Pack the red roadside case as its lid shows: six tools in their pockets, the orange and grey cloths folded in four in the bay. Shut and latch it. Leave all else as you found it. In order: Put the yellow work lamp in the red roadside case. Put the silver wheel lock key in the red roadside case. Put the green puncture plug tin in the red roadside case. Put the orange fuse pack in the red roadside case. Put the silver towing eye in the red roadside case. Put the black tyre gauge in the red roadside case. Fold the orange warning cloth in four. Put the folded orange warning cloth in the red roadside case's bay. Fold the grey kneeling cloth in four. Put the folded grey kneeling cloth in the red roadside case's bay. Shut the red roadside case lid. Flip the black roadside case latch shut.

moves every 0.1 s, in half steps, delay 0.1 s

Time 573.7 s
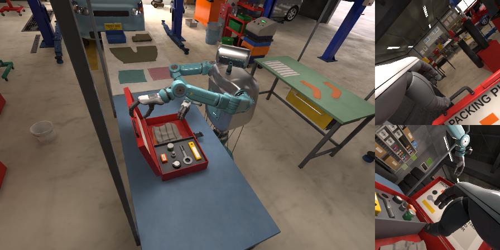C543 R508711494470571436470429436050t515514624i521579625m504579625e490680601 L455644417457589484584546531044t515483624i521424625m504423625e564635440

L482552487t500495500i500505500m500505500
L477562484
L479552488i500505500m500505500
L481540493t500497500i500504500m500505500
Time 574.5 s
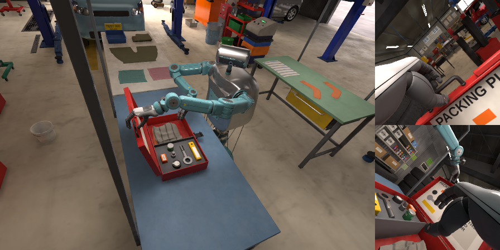C543 R508711494470571436470429436050t515514624i521579625m504579625e490680601 L449659414457589484584545531028t516476624i521432625m504433625e560643439

Lt499497500i500504500m500505500
Lt500497500i500505500m500505500
Lt500496500i500505500m500505500
Li500505500m500505500
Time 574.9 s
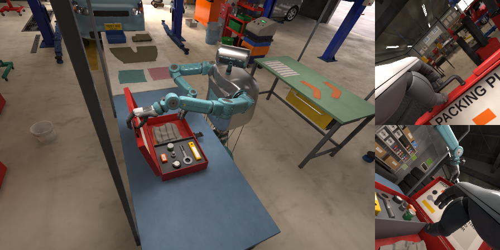C543 R508711494470571436470429436050t515514624i521579625m504579625e490680601 L449659414457589484584545531020t515473624i521437625m504439625e560643439

Lt500496500i500505500m500505500
Lt500496500i500505500m500505500
Lt500496500i500505500m500505500
L504498500t500496500i500505500m500505500
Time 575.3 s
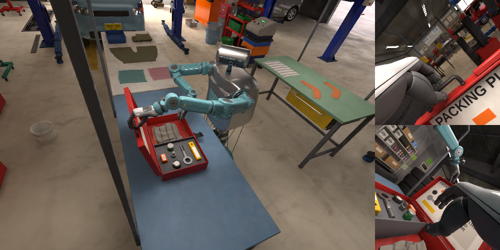C543 R508711494470571436470429436050t515514624i521579625m504579625e490680601 L449659414457589484584546531009t515469624i521443625m504445625e560643439

L510498503t500501500i500504500m500501500
L521496508t500494498i499504498m500503498
L528494511t501488496i499507496m501505496
L529492510t501484495i499510495m501506497e532482485
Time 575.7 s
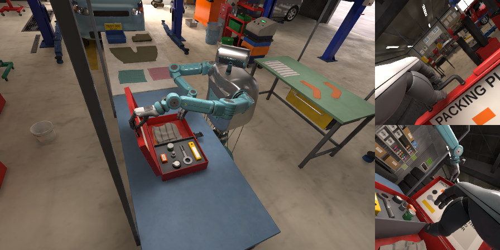C543 R507711494470571436470429436050t515514624i521579625m504579625e490680601 L451658415457589484584546531006t515467624i521446626m504446626e562642437

L524492510
L517494506
Lt501486495m500506497
Li499510496
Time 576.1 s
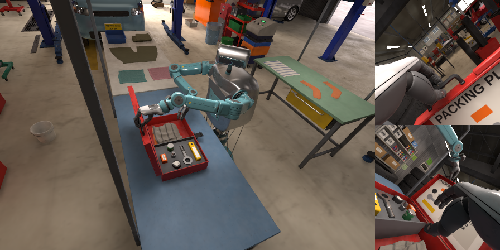C543 R508711494470571436470429436050t515514624i521579625m504579625e490680601 L455657416457589484584546531002t515464624i521447625m505447625e568639435

L500498500
hold
B496500500
B484500500
B468500500
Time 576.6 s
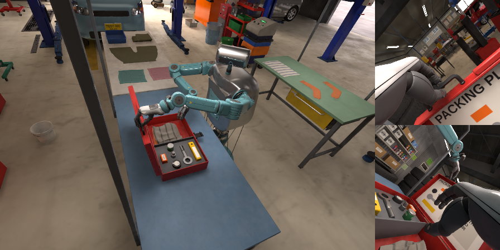C543 R508712494470571436470429436050t515514624i521579625m504579625e491680601 L456657416457589484584546531001t515464623i521448625m504448625e568639435

B455500500
Lm500503499 B447500499
Lt501491497 B447500499
L500500500m500502500 B453500500
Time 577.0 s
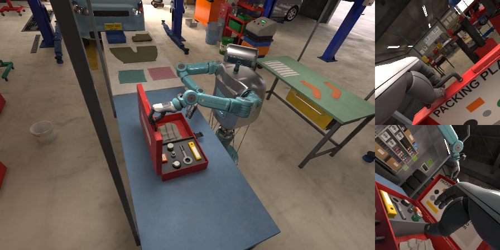C543 R525711500470571436470429436050t515514624i521579625m504579625e507680608 L473657423457589484584546531000t516460622i521449624m504451623e585639441

Lt501490497i499509497 B465500500
B481500500
Lt501487496
hold
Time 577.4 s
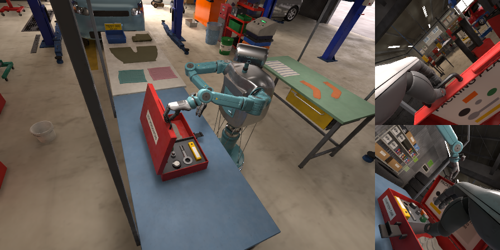C543 R540711506470570436470429436050t515514624i521579625m504579625e522680613 L488658428457589484584545531000t516462623i521450624m504452624e600640446

hold
hold
hold
hold
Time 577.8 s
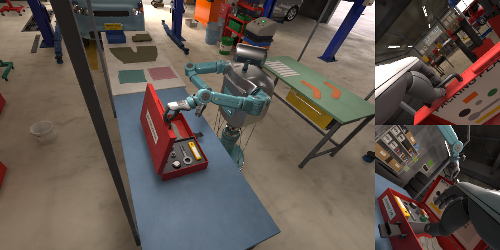C543 R539711505470571436470429436050t515514624i521579625m504579625e522680613 L487658428457589484584545531000t516462623i521450625m504452624e599639446

L522498506498500504500
L542500514497500505500
L565510523498500508500
L576520526500502509500
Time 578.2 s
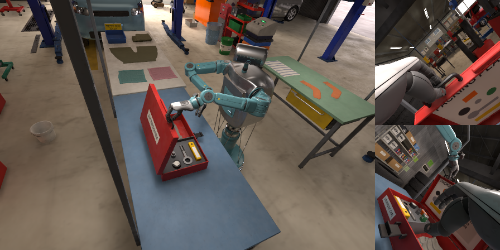C543 R539712505470571436470429436050t515514624i521579625m504579625e522680613 L491659430455588483582548530000t516462624i522450625m504452624e604639443

L587530532505504509500
L591538532505504509500e595532462
L591546532505504509500
L590554531505504509500t500486495m500501500
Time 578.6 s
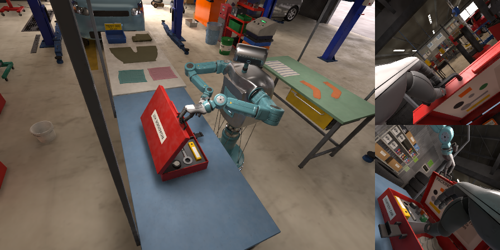C543 R539712506470571436470429436050t515514624i521579625m504579625e522680613 L508666436448584486579554529000t516462624i522450625m504452624e622644435

L586560529505506509500
L582564527505506509500
L576570526505504509500m500502498
L573574525504504511500
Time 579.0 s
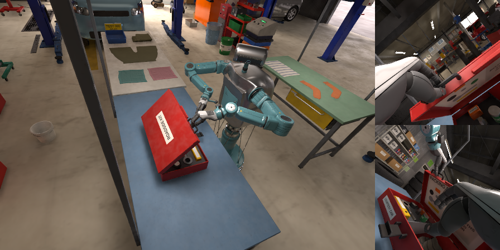C543 R539712506470571436470429436050t515514624i521579625m504579625e522680613 L524679442442581490576559528000t516461623i522450625m504453624e639656429

L570580521503506513500t499486495i498510496m500503499
L566584519502506514500
L560590518501504516500
L555592516499504515500i500512495m500503499
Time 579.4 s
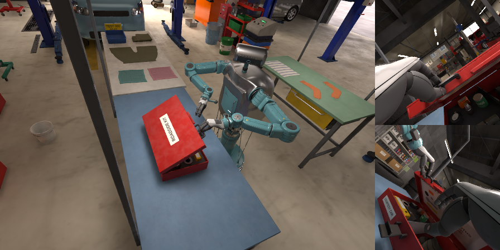C543 R539712506470571436470429436050t515514624i521579625m504579625e522680613 L537695447433574493571566526000t516460623i520449625m504454624e653668430

L547596512500506513500
L542594510500506513500
L534586508500506513500
L528576507501506512500
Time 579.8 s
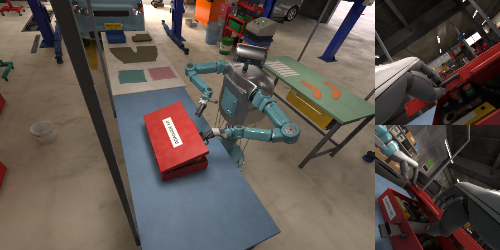C543 R539712506470571436470429436050t515514624i521579625m504579625e522680613 L545713449425566495564574523000t517460624i523449625m504456623e659673431

L522562504501504507500
L516552503502504505500
L514540503500502504500e485512499
L513534502500502504500e491516500
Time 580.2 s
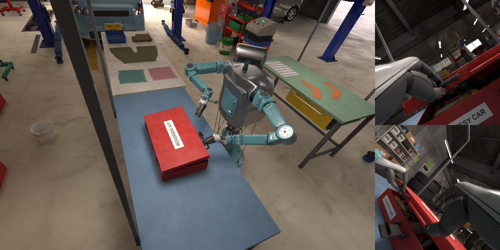C543 R539712506470571436470429436050t515514624i521579625m504579625e522680613 L547725451421561498559578522000t516460624i523449625m504456623e654674430

L511526501
L511520501499502502500
L511516501
L509516500
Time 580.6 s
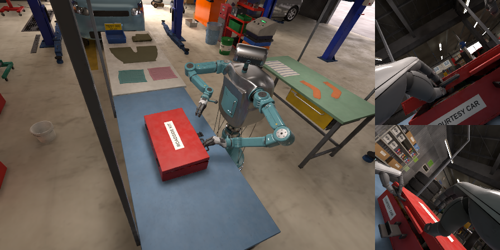C543 R539712506470571436470429436050t515514624i521579625m504579625e522680613 L548729451419559499557579521000t516460624i523449625m504456623e651677430

L509514500500500500500
L509514500
L509514500500502500500
L509514500499502502500
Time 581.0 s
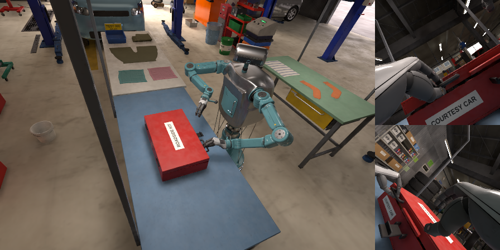C543 R539712506470571436470429436050t515514624i521579625m504579625e522680613 L548732451419558499557580521000t516460624i523449625m504456623e649678430

L509516500
L509516500
L509512500501500498500
hold
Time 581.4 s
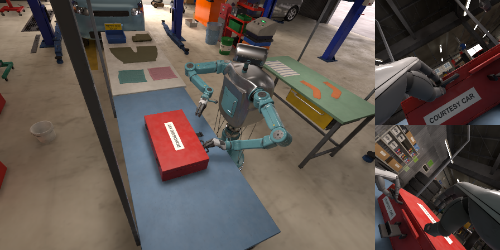C543 R539711506470571436470429436050t515514624i521579625m504579625e522680613 L548734451418557499555581520000t516459623i523448625m504456623e648679430

hold
hold
R509528487497502501500
R515560474494506504500e516562463
R521578466494508504500e525576454
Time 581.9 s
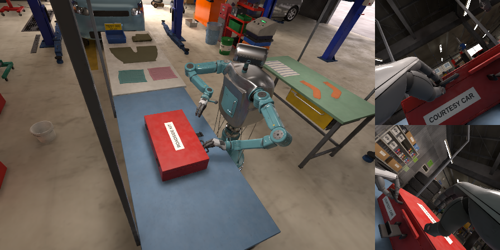C543 R539713505470570435470429437050t515514624i521579625m504579625e522682612 L548734451418557500556581520000t516458623i523448626m504456623e648679430

R521578466494508504500e531574455
R522576469492508503500e533570460
R518572473492506503500e535564466 Li497514494
R511564474496504503500e529548472
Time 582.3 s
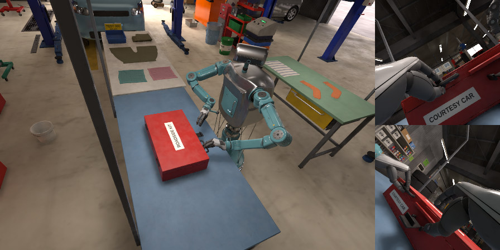C543 R543729498464566434468425442050t515514624i521579625m504579625e528698603 L548734451418557500556581520000t516458623i523448626m504456623e648679430

R503552475499502502500e523532476
R501528467e519516471 L508508502i496512495
R499504457e513502469
R500476464e504488473 Li496514494
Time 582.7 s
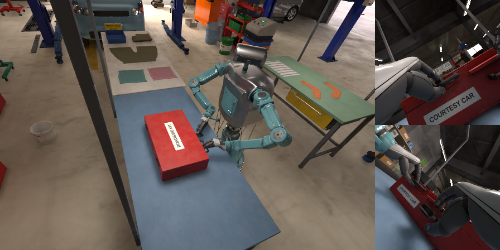C543 R544740492462564433468423444050t515514624i521579625m504579625e533705597 L548734451418557500556580520000t516458623i524448626m504456623e648679430

R499458479e493478483
R496448489t501501500e486472493
R487450491e486470497
R476454490e487468500
